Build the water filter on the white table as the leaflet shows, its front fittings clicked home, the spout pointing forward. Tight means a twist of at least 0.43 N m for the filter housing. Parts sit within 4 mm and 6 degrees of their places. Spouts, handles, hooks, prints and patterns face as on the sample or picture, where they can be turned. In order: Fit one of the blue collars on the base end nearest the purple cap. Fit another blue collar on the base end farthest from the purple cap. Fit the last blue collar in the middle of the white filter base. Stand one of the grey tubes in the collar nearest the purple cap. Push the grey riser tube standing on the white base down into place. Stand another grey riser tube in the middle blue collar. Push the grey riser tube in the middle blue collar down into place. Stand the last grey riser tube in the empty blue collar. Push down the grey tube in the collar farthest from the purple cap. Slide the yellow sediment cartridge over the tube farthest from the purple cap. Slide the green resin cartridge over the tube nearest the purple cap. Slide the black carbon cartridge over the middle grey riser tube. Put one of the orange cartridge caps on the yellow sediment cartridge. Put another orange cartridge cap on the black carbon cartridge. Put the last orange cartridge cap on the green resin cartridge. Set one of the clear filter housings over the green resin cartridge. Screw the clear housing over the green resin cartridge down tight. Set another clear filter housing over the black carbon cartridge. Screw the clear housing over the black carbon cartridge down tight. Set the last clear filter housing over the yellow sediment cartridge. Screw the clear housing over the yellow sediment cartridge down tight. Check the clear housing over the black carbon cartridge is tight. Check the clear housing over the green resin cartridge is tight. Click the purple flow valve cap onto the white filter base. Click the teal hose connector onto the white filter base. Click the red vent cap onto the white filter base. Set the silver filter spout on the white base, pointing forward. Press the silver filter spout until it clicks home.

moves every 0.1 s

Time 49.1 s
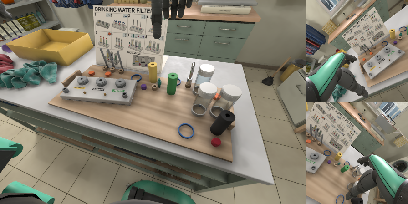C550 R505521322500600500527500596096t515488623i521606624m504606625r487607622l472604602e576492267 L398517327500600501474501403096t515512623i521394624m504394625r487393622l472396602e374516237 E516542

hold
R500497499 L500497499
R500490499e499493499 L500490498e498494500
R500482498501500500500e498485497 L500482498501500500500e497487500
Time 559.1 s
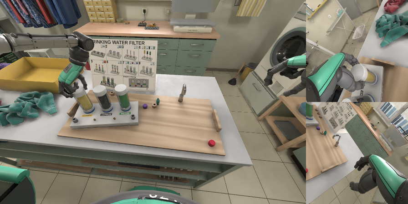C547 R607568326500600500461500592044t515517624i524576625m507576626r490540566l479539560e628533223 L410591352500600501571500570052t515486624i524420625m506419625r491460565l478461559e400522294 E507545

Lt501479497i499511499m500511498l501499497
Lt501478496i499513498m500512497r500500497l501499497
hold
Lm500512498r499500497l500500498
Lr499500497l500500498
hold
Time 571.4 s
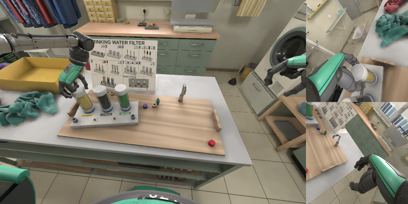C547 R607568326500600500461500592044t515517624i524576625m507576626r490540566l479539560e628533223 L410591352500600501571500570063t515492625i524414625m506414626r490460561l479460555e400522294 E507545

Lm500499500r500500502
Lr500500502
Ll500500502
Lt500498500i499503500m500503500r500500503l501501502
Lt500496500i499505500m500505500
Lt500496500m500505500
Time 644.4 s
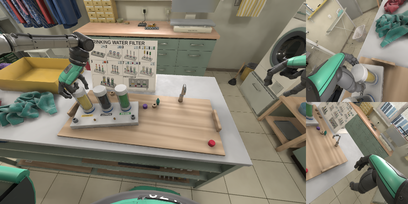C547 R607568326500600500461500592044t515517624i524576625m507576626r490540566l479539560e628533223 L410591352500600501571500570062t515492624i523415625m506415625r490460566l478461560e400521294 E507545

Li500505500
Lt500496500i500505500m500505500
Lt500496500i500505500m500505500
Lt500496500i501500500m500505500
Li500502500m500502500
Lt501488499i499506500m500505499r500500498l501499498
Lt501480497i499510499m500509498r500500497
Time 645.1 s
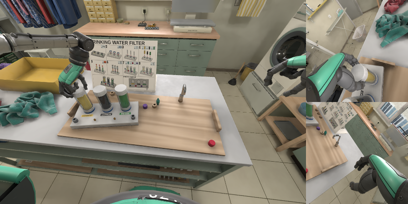C547 R607568326500600500461500592044t515517624i524576625m507576626r490540566l479539560e628533223 L410591352500600501571500570052t515487625i524420626m506420626r490460565l479461559e400521294 E507545

Lt501478496i499511498m500510497l501500497
Lt501477496i499513498m500512497r500500497l501500497
Lr500500497
Lm500512497l500500498
Lr499500497l500500498
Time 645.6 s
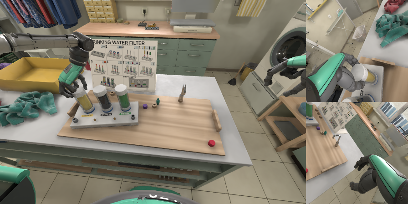C547 R607568326500600500461500592044t515517624i524576625m507576626r490540566l479539560e628533223 L410591352500600501571500570050t515486624i524421625m506421625r490460560l479461555e400521294 E507545

hold
Lt501483498i499509499m500509498r500500498
Lt500494500i500503500m500503500r500500501
L500500500t500501500i500499500m500499500l500500501
Lt500501500i500499500m500499500
Lt500501500i500498500m500498500r500500501
Lt500502500i500498500m500498500
Lt500505500i500494500m500494500r500500501l501500501
Li500495500r500500502l500500502
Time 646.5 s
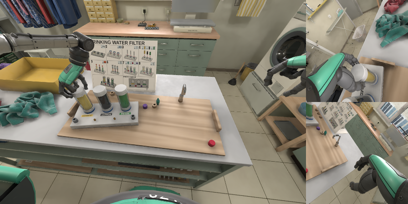C547 R607568326500600500461500592044t515517624i524576625m507576626r490540566l479539560e628533223 L410591352500600501571500570058t515490625i524417625m506417626r490460561l479461555e400521294 E507545

Lt500503500m500497500l500500503
Lr500500502l500500503
Li499500500r500500502
Lr500500502
Lt500498500i500503500m500503500r500500503l500500501
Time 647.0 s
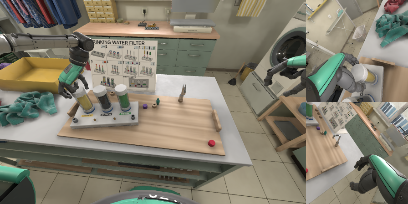C547 R607568326500600500461500592044t515517624i524576625m507576626r490540566l479539560e628533223 L410591352500600501571500570064t515493625i523414625m506414626r490460564l479461559e400521294 E507545

Lt500496500i500505500m500505500
Lt500496500i500505500m500505500
Lt500496500i500505500m500505500
Lt500496500i500505500m500505500
Lt500496500i500505500m500501500
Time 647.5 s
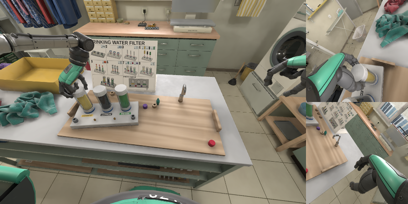C547 R607568326500600500461500592044t515517624i524576625m507576626r490540566l479539560e628533223 L410591352500600501571500570053t515488625i524420626m506420626r490460566l478461559e400521294 E507545

L500499500t500499500i500501500m500501500
Lt500491499i500503499m500505498r500499499l501500499
Lt501483498i499507499m500509498r500500497l501500497
Lt501478496i499511498m500511497
Li499511499r500500497
Lt502478496i499513498m500513497r500500497l500500498
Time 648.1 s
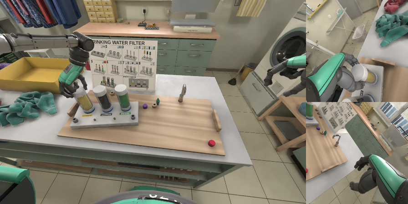C547 R607568326500600500461500592044t515517624i524576625m507576626r490540566l479539560e628533223 L410591352500600501571500570050t515486624i524421625m506421625r490460563l479461556e400521294 E507545

Ll500500498
Lr500500497l500499498
Lr500500497l501499498
Lt501483498i499509499m500509498r500500498l500500499
Lt500494500i500503500m500503500r500500501l500501500
L500500500t500501500i500499500m500499500l500501501
Lt500501500i500499500m500499500
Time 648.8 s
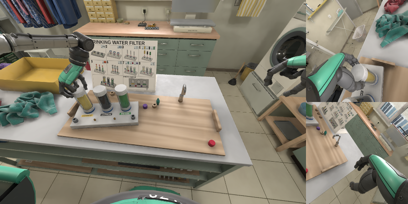C547 R607568326500600500461500592044t515517624i524576625m507576626r490540566l479539560e628533223 L410591352500600501571499570053t515488624i524420625m506420625r491460560l479461554e400521294 E507545

Lt500501500i500498500m500498500l500500501
Lt500502500i500498500m500498500
Lt500505500i500494500m500494500r500500501l500500501
Lr500500502l500500502
Lt500503500i499497500
Lm501499500r500500502l500500502
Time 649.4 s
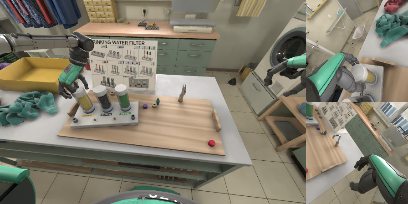C547 R607568326500600500461500592044t515517624i524576625m507576626r490540566l479539560e628533223 L410591352500600501571500570065t515493624i524414625m506414625r491460563l478461557e400521294 E507545

Lr500500502l500500502
L500499500
Lt500497500i500503500m500503500r499500503l501500502
Lt500495500i500505500m500505500
Li500505500m500505500
Lt500496500i500505500m500505500
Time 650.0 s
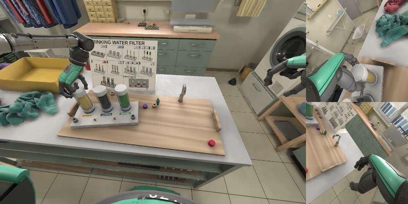C547 R607568326500600500461500592044t515517624i524576625m507576626r490540566l479539560e628533223 L410591352500600501571500570057t515489624i524418625m506418625r490460566l479461559e400521294 E507545

Lt500496500i500505500m500505500
Lt500496500i500501500m500501500
Li500502500m500502499r500499499
Lt501488499i499505500m500506499r500499498l500500498
Lt501480497i499510499m500510498r500500497
Lt501479497i499511499m500511498r500500497l501500497
Lt501478496i499513498m500512497r500500497
Lr500500497l501499498
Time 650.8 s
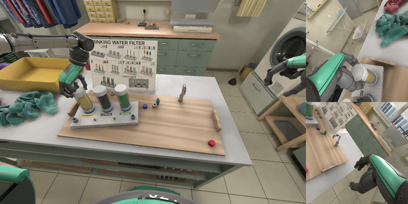C547 R607568326500600500461500592044t515517624i524576625m507576626r490540566l479539560e628533223 L410591352500600501571500570051t515486624i524421625m506421625r490460562l479461556e400521294 E507545

Lt501478496r500500497l500500498
Ll500500498
Lr500499497l500500498
Lt501483498i499509499m500509498r500500498
Lt500494500i500503500m500503500r500500501l500500501
Lt500501500i500499500m500499500
Lt500501500i500499500m500499500
L500500500t500502500i500498500m500498500
Lt500502500i500498500m500498500
Lt500505500i500494500m500495500r500500501
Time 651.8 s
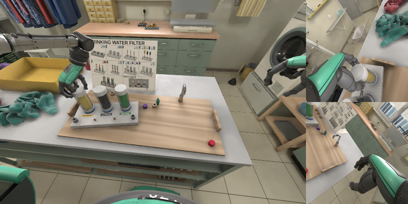C547 R607568326500600500461500592044t515517624i524576625m507576626r490540566l479539560e628533223 L410591352500600501571500570056t515489625i524418625m506418625r490460561l478460555e400521294 E507545

Lt500504500i500495500r500500502l500500502
hold
Lr500500502
Lr500500502l500500502
Lr500500502
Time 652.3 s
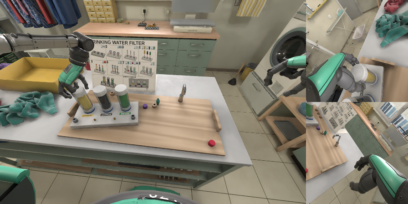C547 R607568326500600500461500592044t515517624i524576625m507576626r490540566l479539560e628533223 L410591352500600501571500570064t515493625i524414625m506414625r490460564l478460558e400521294 E507545

Lt500498500i500503500m500503500r500500503l501501502
Lt500496500i500505500m500505500
Lt500496500m500505500
Lt500496500i500505500m500505500
Lt500496500i500505500m500505500
Lt500496500i500505500m500501500
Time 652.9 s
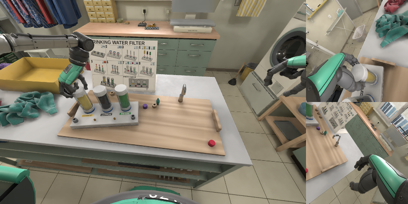C547 R607568326500600500461500592044t515517624i524576625m507576626r490540566l479539560e628533223 L410591352500600501571500570053t515489625i524421626m506420626r490460566l479461559e400521294 E507545

Lt500498500i499501500m500502500
Lt501489499i499505500m500506499r500499498l500499499
Lt501481498i499509499m500510498r500500497l501500497
Lt501478496i499511498m500511497
Lt501477496i499512498m500513497r500500497l501500497
Li499512498r500500497
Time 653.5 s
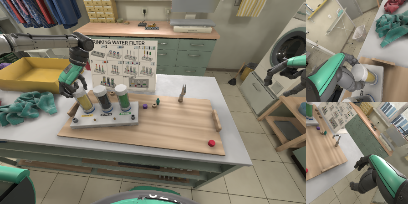C547 R607568326500600500461500592044t515517624i524576625m507576626r490540566l479539560e628533223 L410591352500600501571500570050t515486624i524421625m506421625r490460563l479461556e400521294 E507545

Lr500500497l500500498
Lr500500497l500500498
hold
Lt501483498i499509499m500509498l500500499
Lt500494500i500503500m500503500r500500501
Lt500501500i500499500m500499500l500500501
Lt500501500i500499500m500499500
L500500500t500502500i500498500m500498500
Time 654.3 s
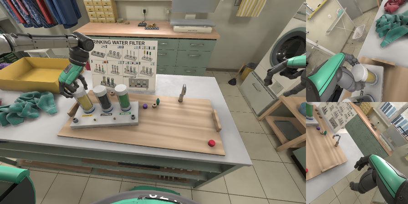C547 R607568326500600500461500592044t515517624i524576625m507576626r490540566l479539560e628533223 L410591352500600501571500570055t515489625i525419626m506419626r491460560l479461554e400521294 E507545

Lt500502500i500498500m500498500
Lt500505500i500494500m500494500r500500501l500500501
Lt500504500i499495500r500500502l500500502
Lm500497500r499499503l500500503
Lr499499503
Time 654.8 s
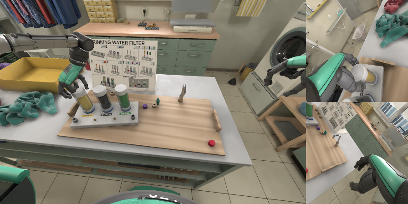C547 R607568326500600500461500592044t515517624i524576625m507576626r490540566l479539560e628533223 L410591352500600501571500570064t515493625i524414626m506414626r490460563l478461557e400521294 E507545

Lr500500502
Lr500500502l500500502
L500499500t500498500i500502500m500503500r500500502
Lt500496500i500504500m500505500
Li500504500m500505500l501500501
Lt500496500i500505500m500505500
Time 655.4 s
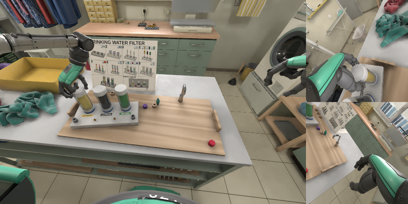C547 R607568326500600500461500592044t515517624i524576625m507576626r490540566l479539560e628533223 L410591352500600501571500570058t515490625i524417626m506418626r490460566l478461559e400521294 E507545

Lt500496500i500505500m500506500
Li500505500m500501500
Lt500500499i500501500m500501499
Lt500492499i500503499m500505498r500500499l500500499
Lt501483498i499507499m500509498r500500497l500500497
Lt501478497i499510498m500512497
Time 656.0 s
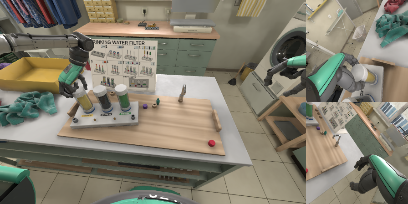C547 R607568326500600500461500592044t515517624i524576625m507576626r490540566l479539560e628533223 L410591352500600501571500570051t515487624i524421625m506421625r490459564l479461558e400521294 E507545

Li499510499r500500497
Lt501478497i499512499m500513498r500500497l501499498
Ll501499498
Lm500513497r500500497l501499498
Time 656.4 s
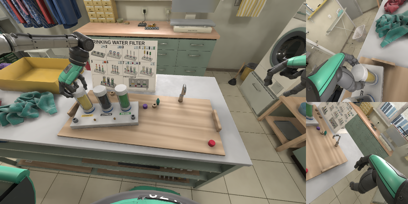C547 R607568326500600500461500592044t515517624i524576625m507576626r490540566l479539560e628533223 L410591352500600501571500570050t515487624i524422625m506421626r490460561l479460555e400521294 E507545

Lt501478496r500500497l500500498
Lt501483498i499508499m500509498r500500498
L500500500t500494500i500503500m500503500r500500501l500500501
Lt500501500i500499500m500499500
Lt500501500i500499500m500499500
Lt500501500i500498500m500498500
Lt500502500i500498500m500498500
Lt500505500i500494500m500494500r500500501
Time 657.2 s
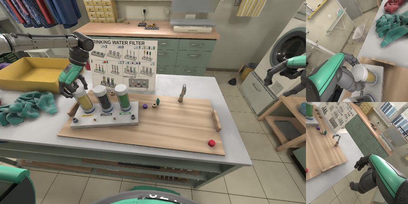C547 R607568326500600500461500592044t515517624i524576625m507576626r490540566l479539560e628533223 L410591352500600501571500570056t515490625i524419626m506418626r490460561l479460555e400521294 E507545

Lm500494500r500500502l500500502
Lt500503500m500496500
Li499499500r500500502
Lt500499500r500500502l500500502
Lt500499500r500500502
Lt500498500i500502500m500503500r500500503l501501502
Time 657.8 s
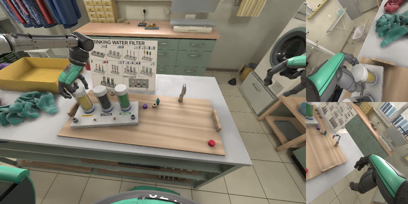C547 R607568326500600500461500592044t515517624i524576625m507576626r490540566l479539560e628533223 L410591352500600501571500570064t515493625i523414626m506413626r490460565l478460558e400521294 E507545

Lt500496500i500504500m500505500r500500502
Lt500496500m500505500
Lt500496500i500504500m500506500
Lt500496500i500505500m500506500
Lt500496500m500506500
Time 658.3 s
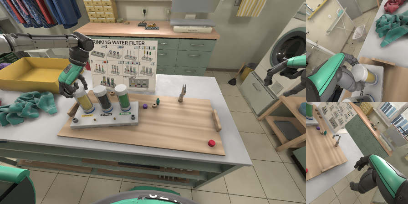C547 R607568326500600500461500592044t515517624i524576625m507576626r490540566l479539560e628533223 L410591352500600501571500570054t515489625i524420626m506420626r490460566l479461559e400521294 E507545

Lt500501500i500505500m500501499
Lt500495500i500502500m500503499
Lt500486499i500505499m500507498r500500497l500500498
Lt501478496i499508498m500511497
Lt501478496i499510498m500512497r500500497l501500497
Lt501477496i499512499m500513497r500500497
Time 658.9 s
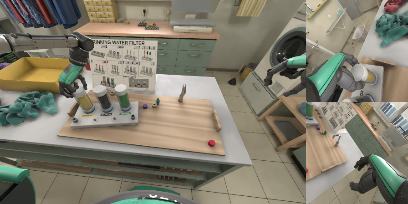C547 R607568326500600500461500592044t515517624i524576625m507576626r490540566l479539560e628533223 L410591352500600501571500570051t515486624i524421625m506421625r490460563l479461557e400521294 E507545

L500499500i499512499r500500497l501500498
Lr500500497l500500498
Lm500513497r500500497l500500498
Lt501483498i499508499m500510498
Lt500494500i500503500m500503500r500500501l500500501
Lt500501500i500499500m500499500
L500500500t500501500i500499500m500499500
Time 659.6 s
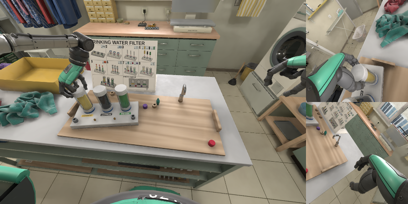C547 R607568326500600500461500592044t515517624i524576625m507576626r490540566l479539560e628533223 L410591352500600501571500570053t515488625i524420626m506420626r491460561l479461555e400521294 E507545

Lt500502500i500498500m500498500
Lt500502500i500498500m500498500
Lt500505500i500494500m500494500r500500501l501500501
Lt500504500r500500502l500500502
Lr499500503
Lr499500503l500500502
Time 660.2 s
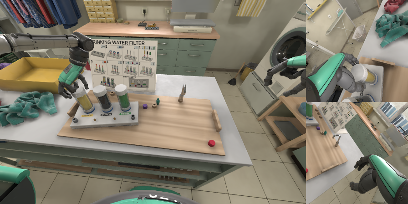C547 R607568326500600500461500592044t515517624i524576625m507576626r490540566l479539560e628533223 L410591352500600501571500570064t515493625i524414626m506414626r490460563l479461557e400522294 E507545

Lt500499500r500500502l500500502
Lt500499500r500500502
L500499500t500498500i499502500m500503500l500500501
Lt500496500i499504500m500505500
Lt500496500m500505500
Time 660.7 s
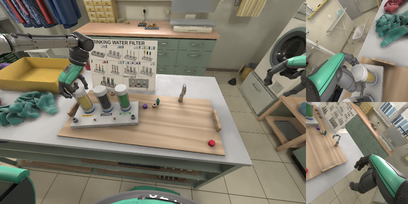C547 R607568326500600500461500592044t515517624i524576625m507576626r490540566l479539560e628533223 L410591352500600501571500570059t515491625i523416626m506417626r490460566l478461559e400521294 E507545

Lt500496500i500504500m500505500
Lt500496500i500505500m500506500
Lt500496500
Lt500501500i500505500m500501500
Lt500496500i500502500m500503499
Lt500487499i500505499m500507498r500499498l501500498
Lt501478497i499509499m500511497r500500497
Lt501478496m500511497l501500497
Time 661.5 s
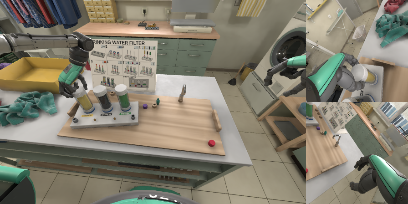C547 R607568326500600500461500592044t515517624i524576625m507576626r490540566l479539560e628533223 L410591352500600501571500570051t515487625i524421625m506421626r490460564l479461558e400521294 E507545

Lt501477496i499511498m500513497r500500497
Li499512498r500500497l501500498
Ll500500498
Lr500500497l500500498
Lt501483498i499508499m500510498
Lt500494500i500503500m500503500r500499500l501500500
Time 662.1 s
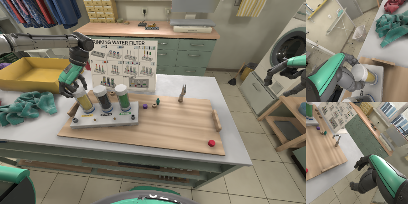C547 R607568326500600500461500592044t515517624i524576625m507576626r490540566l479539560e628533223 L410591352500600501571500570053t515488625i524420625m506420626r490460560l479461554e400522294 E507545

L500500500t500501500i500499500m500499500r500500502l500500501
Lt500501500i500499500m500499500
Lt500501500i500498500m500498500l500500501
Lt500502500i500498500m500498500
Lt500505500i500494500m500494500r500500501l501500501
Lr500500502l500500502
Lt500503500r500500503
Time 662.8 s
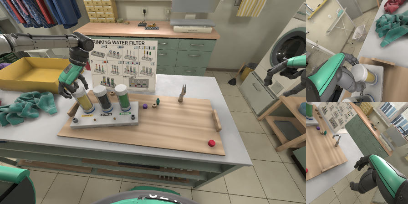C547 R607568326500600500461500592044t515517624i524576625m507576626r490540566l479539560e628533223 L410591352500600501571500570064t515493625i524414625m506414626r490460563l479461557e400522294 E507545

Lr500500503l500500502
Ll500500502
Lr500500502
L500499500t500498500i499503500m500503500l500500502
Lt500496500i499505500m500505500
Li500505500m500505500
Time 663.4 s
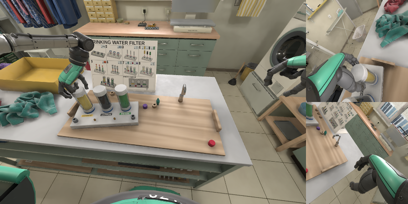C547 R607568326500600500461500592044t515517624i524576625m507576626r490540566l479539560e628533223 L410591352500600501571500570061t515492625i523416625m506416626r490460566l478461560e400522294 E507545

Lt500496500i500505500m500505500
Lt500496500i500505500m500506500
Li500505500
Lt500501500i500501500m500501500
Lt500492499i500503499m500504498r500499499l501500499
Lt501483498i499507499m500508498r500500497l501500497
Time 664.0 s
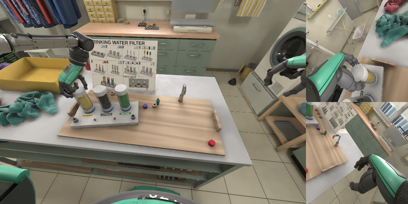C547 R607568326500600500461500592044t515517624i524576625m507576626r490540566l479539560e628533223 L410591352500600501571500570052t515488625i524421625m506420625r490460566l479461559e400521294 E507545

Lt501477497i499510499m500511497
Lt501479497i499510499r500500497
Lt501478496i499513498m500513497r500500497l500500497
hold
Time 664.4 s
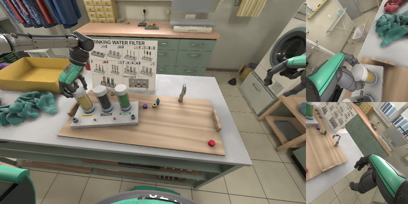C547 R607568326500600500461500592044t515517624i524576625m507576626r490540566l479539560e628533223 L410591352500600501571500570050t515486624i524421625m506421625r491460562l479461556e400522294 E507545

Lr500500497
Lr500500497l501499498
Lt501483498i499509499m500510498r500500498l500500498
Lt500494500i500503500m500503500r500500501l501500500
L500500500t500501500i500499500m500499500l500501501
Lt500501500i500499500m500499500
Lt500502500i500498500m500498500
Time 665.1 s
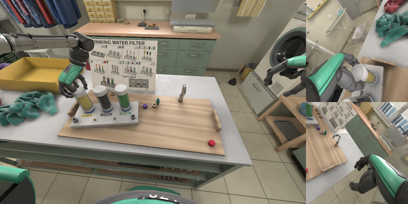C547 R607568326500600500461500592044t515517624i524576625m507576626r490540566l479539560e628533223 L410591352500600501571500570055t515489625i524419625m506419626r491460561l479461554e400522294 E507545

Lt500502500i500498500m500498500
Lt500505500i500494500m500494500r500500501l500500501
Lt500504500r500500502l500500503
Lm500497500
Li499499500r499500502l500500503
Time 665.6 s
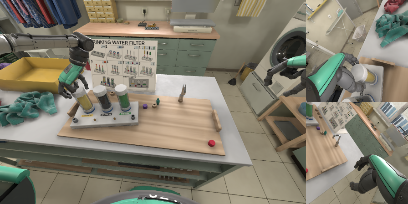C547 R607568326500600500461500592044t515517624i524576625m507576626r490540566l479539560e628533223 L410591352500600501571500570064t515493625i524414625m506414626r491460563l479461557e400522294 E507545

Lr499500502
Ll500500502
L500499500t500498500i500503500m500503500r500499503
Lt500496500i500505500m500505500
Lt500496500i500505500m500505500
Lt500496500i500505500m500505500
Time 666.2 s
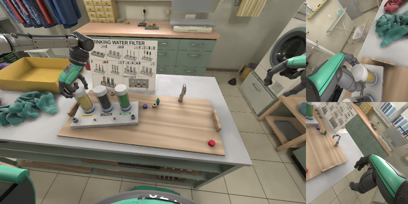C547 R607568326500600500461500592044t515517624i524576625m507576626r490540566l479539560e628533223 L410591352500600501571500570057t515490625i524418625m506418626r490460566l478461559e400522294 E507545

Lt500496500i500505500m500505500
Lt500496500i500505500m501501500
Lt499500500i500501500m501501499
Lt500492500i500503500m500505499r500500499l501500499
Lt501483498i499507499m500509498r500500497l501500497
Lt502478496i499511498m499512497
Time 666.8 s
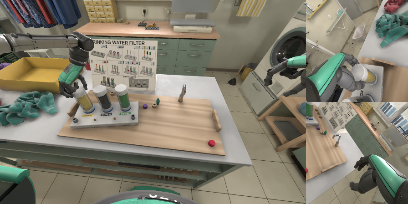C547 R607568326500600500461500592044t515517624i524576625m507576626r490540566l479539560e628533223 L410591352500600501571500570051t515487625i524421625m506420625r490460564l479461558e400522294 E507545

Lm500511497r500500497
Lt501478496i499513498m500513497r500500497l501499497
hold
Lr500500497
Lr500500497l500500498
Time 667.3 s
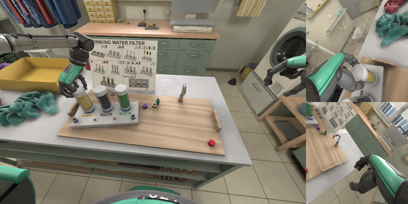C547 R607568326500600500461500592044t515517624i524576625m507576626r490540566l479539560e628533223 L410591352500600501571500570050t515486624i524421625m506421625r490460560l479460554e400522294 E507545

Lt501483498i499509499m500509498r500500498
Lt500494500i500503500m500503500r500500501l501500500
L500500500t500501500i500499500m500499500l500500501
Lt500501500i500499500m500499500
Lt500502500i500498500m500498500l500500501
Lt500502500i500498500m500498500
Lt500505500i500494500m500494500r500500501l501500501
Lt500504500m500495500r500500502l500500502
